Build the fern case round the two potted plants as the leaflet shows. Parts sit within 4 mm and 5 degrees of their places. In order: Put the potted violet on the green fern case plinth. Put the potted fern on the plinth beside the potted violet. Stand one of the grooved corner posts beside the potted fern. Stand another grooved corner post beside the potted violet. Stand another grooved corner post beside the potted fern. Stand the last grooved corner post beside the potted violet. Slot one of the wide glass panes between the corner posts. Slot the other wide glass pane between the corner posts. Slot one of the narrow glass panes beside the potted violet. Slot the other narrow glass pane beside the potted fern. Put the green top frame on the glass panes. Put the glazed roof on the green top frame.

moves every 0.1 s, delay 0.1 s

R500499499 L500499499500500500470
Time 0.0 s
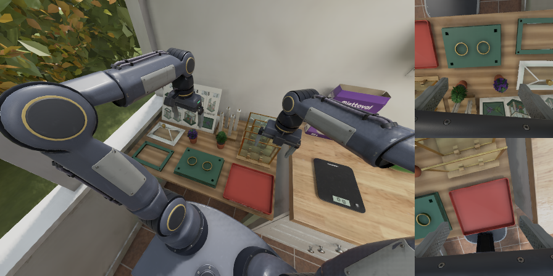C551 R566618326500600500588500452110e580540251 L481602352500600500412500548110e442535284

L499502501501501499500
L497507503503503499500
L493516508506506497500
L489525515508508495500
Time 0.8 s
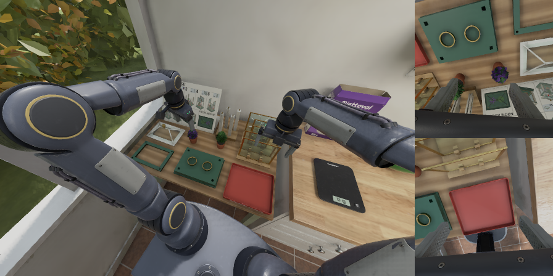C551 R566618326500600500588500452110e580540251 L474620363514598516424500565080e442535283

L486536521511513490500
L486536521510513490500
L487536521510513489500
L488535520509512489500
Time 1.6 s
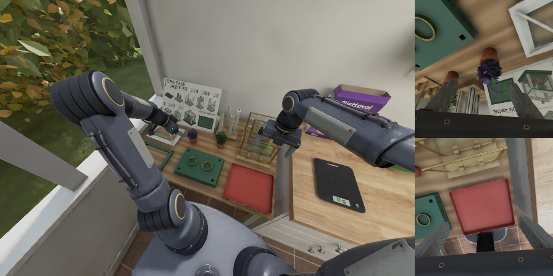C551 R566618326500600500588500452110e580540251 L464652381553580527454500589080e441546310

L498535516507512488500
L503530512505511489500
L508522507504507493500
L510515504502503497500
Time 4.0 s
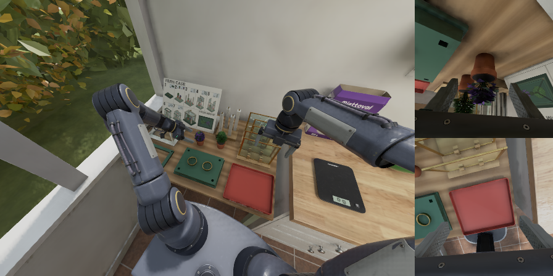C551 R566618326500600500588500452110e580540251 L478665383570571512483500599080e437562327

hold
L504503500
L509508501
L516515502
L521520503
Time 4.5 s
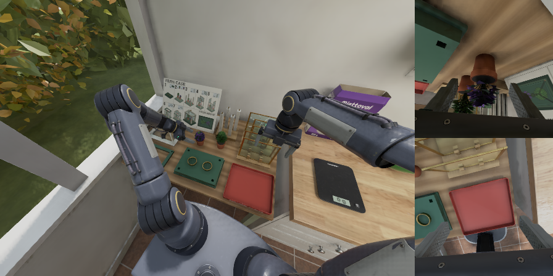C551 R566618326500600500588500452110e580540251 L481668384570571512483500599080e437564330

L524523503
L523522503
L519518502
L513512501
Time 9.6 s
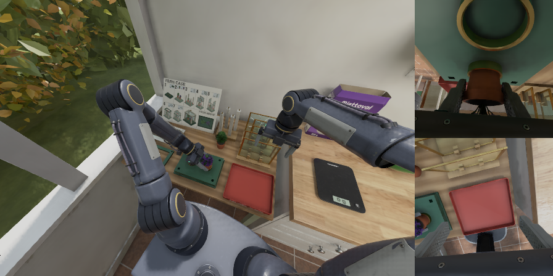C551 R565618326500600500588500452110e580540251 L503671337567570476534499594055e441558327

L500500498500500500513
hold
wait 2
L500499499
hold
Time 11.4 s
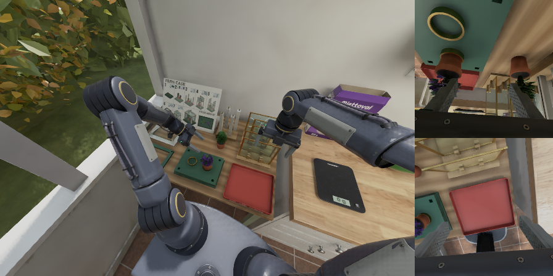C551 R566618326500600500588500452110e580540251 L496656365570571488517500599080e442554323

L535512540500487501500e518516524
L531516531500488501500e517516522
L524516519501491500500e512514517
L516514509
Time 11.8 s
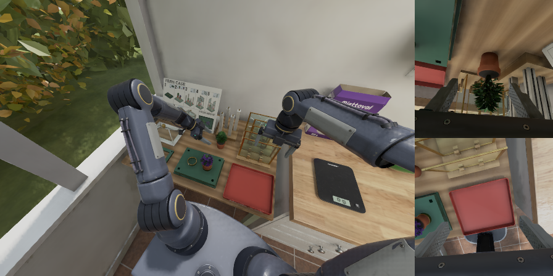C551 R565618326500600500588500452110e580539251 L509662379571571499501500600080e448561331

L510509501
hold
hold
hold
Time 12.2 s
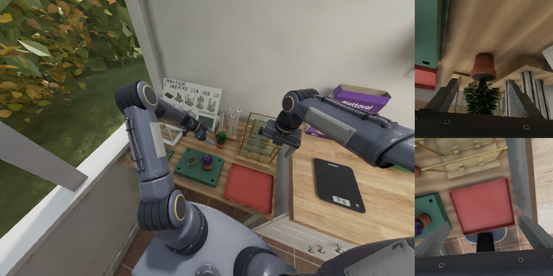C551 R565618326500600500588500452110e580539251 L510664379571571500501500600080e449562333

L504504499
L510509499
L517516499499499500500
L521520499
L523522499500500500500
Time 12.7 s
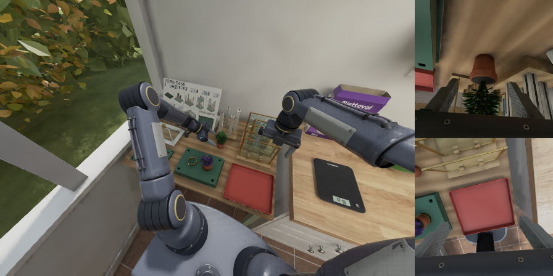C551 R565618326500600500588500452110e580539251 L515669379571571500500501600080e451567337

L523522499
L519518498
L513512498
L506505499
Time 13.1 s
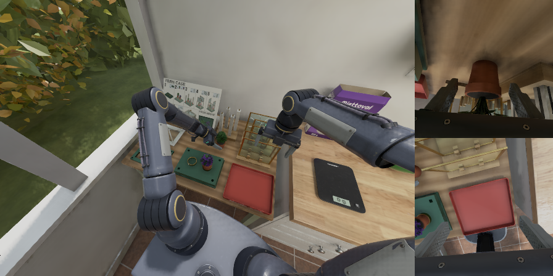C551 R565618326500600500588500452110e580539251 L524678379571571499500501600080e454573342

L502501499
hold
L500499498500500500460
L500499499500500500460
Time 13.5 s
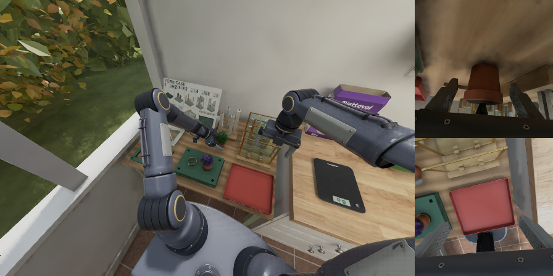C551 R565618326500600500588500452110e580539251 L524679379571571500500500600080e454574342

L500499499500500500460
hold
L500499499500500500460
L500499499500500500460
L501499499500500500490
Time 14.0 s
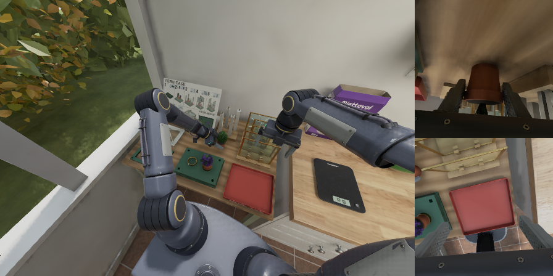C551 R565618326500600500588500452110e580539251 L524679379571571500500501600055e454574342

L501499499500500500490
L500499499501500500490
L500496499
L500492499
L500485499
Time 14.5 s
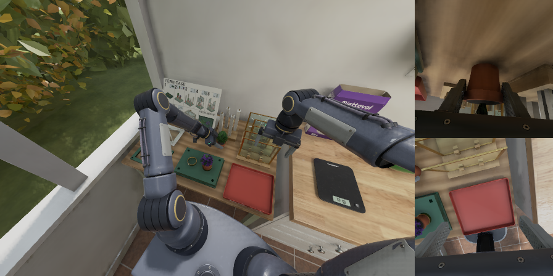C551 R565618326500600500588500452110e580539251 L525677379571571500500500600055e454573342

L500482499
L500483499
L500488499
hold
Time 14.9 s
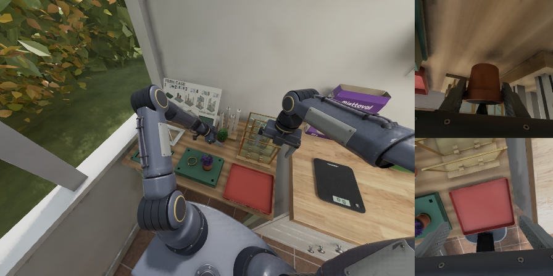C551 R565618326500600500588500452110e580539251 L524671379571571500500500600055e454569339

hold
hold
L496495495
L490490491
L480481484500500500500
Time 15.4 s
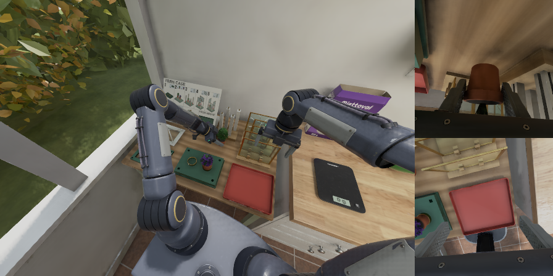C551 R565618326500600500588500452110e580539251 L523670378571571500500500600055e453566337

L471474478499501500500
L464468473500506500500e485471471
L461467469500511499500e486473469
L459468466500515498500
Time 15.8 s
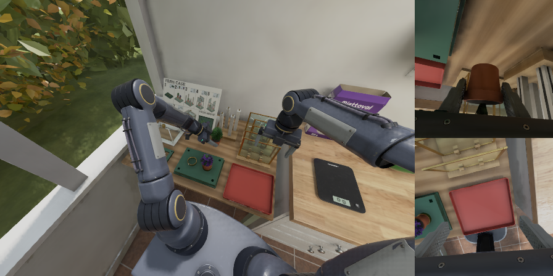C551 R565618326500600500588500452110e580540251 L511660369571571497505500600055e446556326

L457472465499517499500
L455479464499518499500
L456488465499517499500
L460503468499516498500
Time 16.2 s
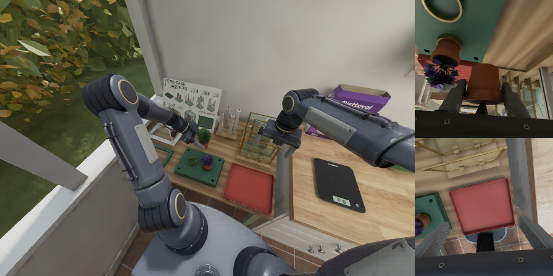C551 R565618326500600500588500452110e580540251 L494650355569569480527500596055e441549316

L468517473499515499500
L478530481499513499500
L487534488499511499500
L494529494500507499500
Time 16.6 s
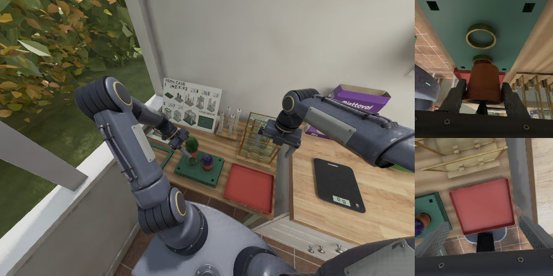C551 R566618326500600500588500452110e580540251 L482658346566567466546500589055e437556322

L498519497500503500500
L500509498
L500503499
hold
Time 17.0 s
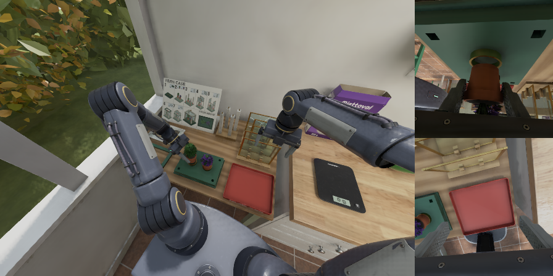C551 R566618326500600500588500452110e580539251 L481665345564567463550500587055e437559325

L500499499
hold
L500501499
L500504499
L500507499
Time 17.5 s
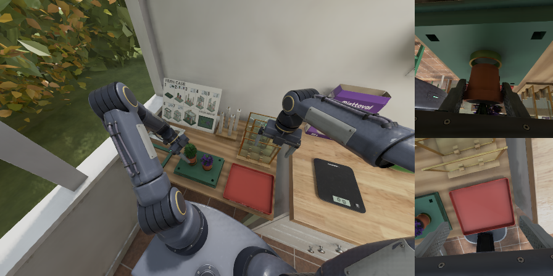C551 R566618326500600500588500452110e580539251 L481666345564567463550500587055e437560326

L500508499
L501508499
L501506499
L501503498
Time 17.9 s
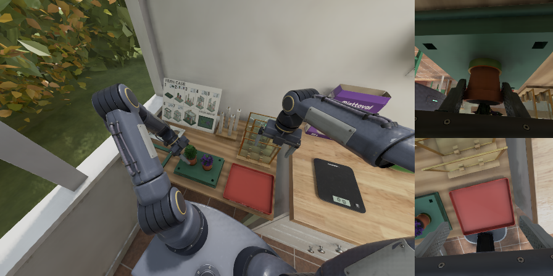C551 R566618326500600500588500452110e580539251 L481670345564567463550500587055e436563328

hold
hold
L500499499
R501500498500500500460 L500500499500500500514
R506500499500501500460
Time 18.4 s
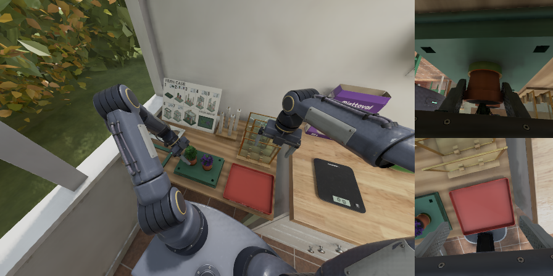C551 R566618326500600500588500452110e580539251 L481670345564567463550500587055e436563328

R513500501500502500460 L500499499
R525500504500504500500 L497495501
R535500506501506500460 L492490504
R545500507501507500460 L484483508
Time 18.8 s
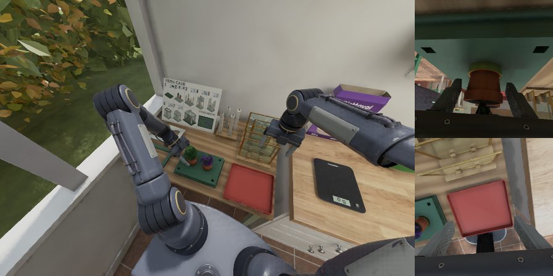C551 R573618327500600500586500449079e583540252 L480669346564567463550500587069e436562327

R550500508500508500468 L478477511501500501500
R552500509500508500500 L473473514502500503500
R552501509500508500500 L469470517503499506500
R547501508500507500500 L466470518505498510500
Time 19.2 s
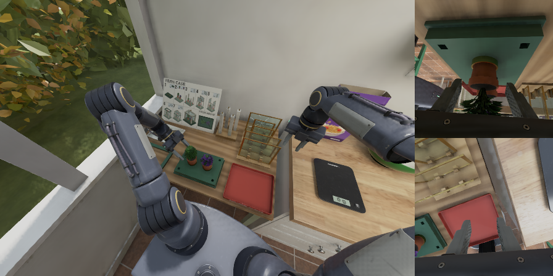C551 R593618331500600500580500439040e588544255 L470660351563570465549500587069e435557322

R542501506500507499500 L462469520507497514500
R529500504501505499500 L461469520508497515500
R518499502 L461468520509496516500
R509499500500501500500 L460468520508496516500
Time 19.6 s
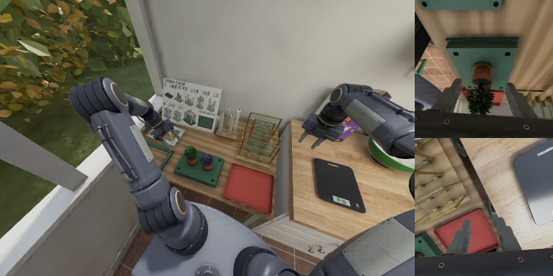C551 R608618334500600500574500433040e591547258 L452645361547585477545500590069e437549312

L462469520508497516500
L460469521507497516500
L460468520507497516500
L459467520507496517500
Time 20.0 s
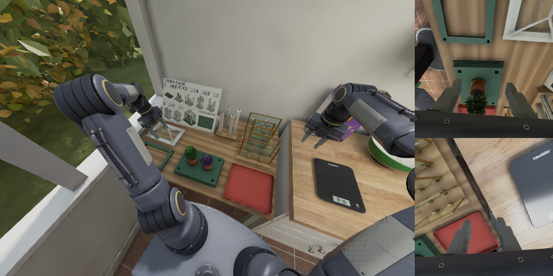C551 R609618334500600500574500433040e591548259 L438634369530595486541500591069e439545308

L460467520508496517500
L463469518507497516500
L467473516505498514500
L477481511504498510500
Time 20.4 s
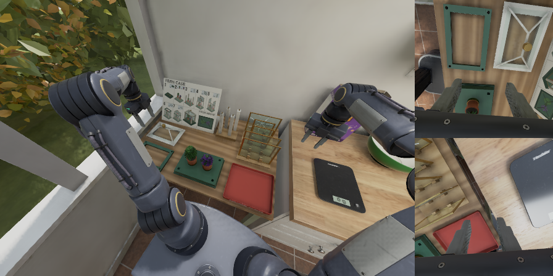C551 R609618334500600500574500433040e591548259 L422621377508600497536500593069e440544306

L485487507503499506500
L493493502502499503500
hold
hold
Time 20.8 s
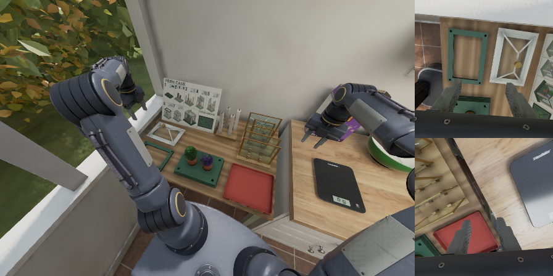C551 R609618334500600500574500433040e591548259 L416617380500600500534500594069e440544306

hold
hold
R501499498
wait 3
B500500501
B501502503
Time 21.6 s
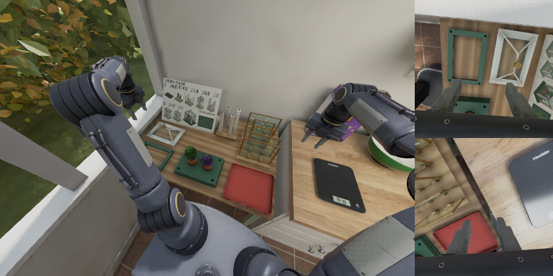C551 R609618334500600500574500433040e591548259 L416617380500600500534500594069e440544306

B503503506
B504505509
B505507512
B505508514
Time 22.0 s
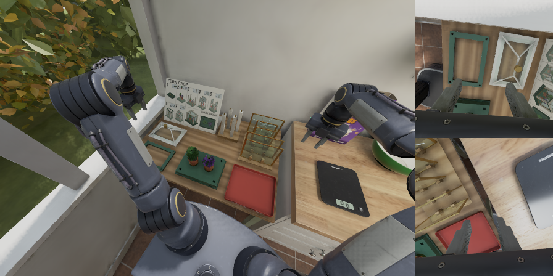C551 R609618334500600500574500433040e591548259 L416617380500600500534500594069e440544306

B506508515
B506508515
B506508514
B505507513
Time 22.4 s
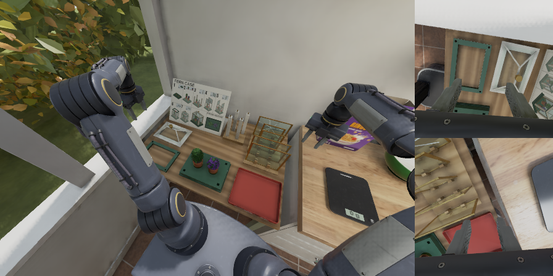C551 R609618334500600500574500433040e591548259 L416617380500600500534500594069e440544306

R500499498 B504506511
B503504508
B502503505
hold
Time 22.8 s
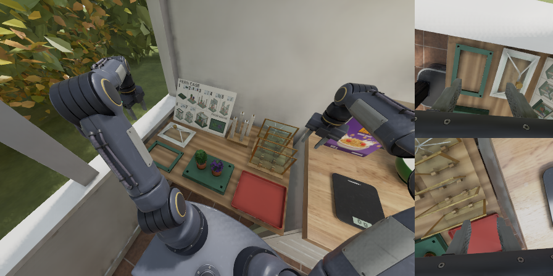C551 R609618334500600500574500433040e591548258 L416617380500600500534500594069e440544306

B500501502
B501501503
B502502504
B502503505
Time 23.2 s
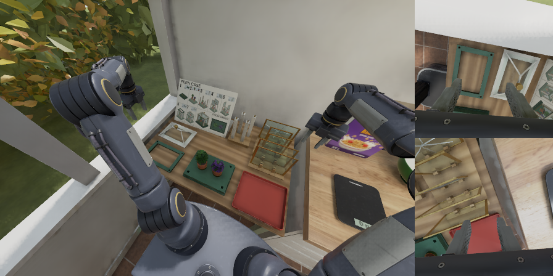C551 R609618334500600500574500433040e591548258 L416617380500600500534500594069e440544306

B502503506
B503504507
B503504508
B503504508
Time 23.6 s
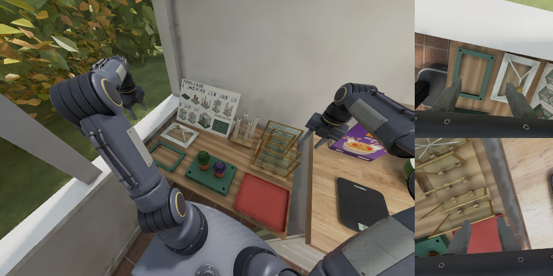C551 R609618334500600500574500433040e591548259 L416617380500600500534500594069e440544306

B503504507
B503504507
B502503506
B502502505
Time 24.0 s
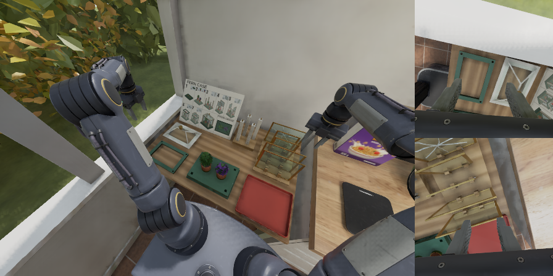C551 R609618334500600500574500433040e592548258 L416617380500600500534500594069e441544306

B501502503
hold
hold
hold
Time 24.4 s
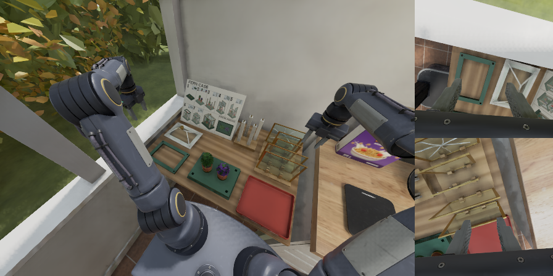C551 R609618334500600500574500433040e591548259 L416617380499600500535500594069e440544306

hold
L500499499500500500500
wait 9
L500499499500500500500
hold
hold
hold
hold
R500499499 L506499496500501500500
R500498500 L513499494500502500500
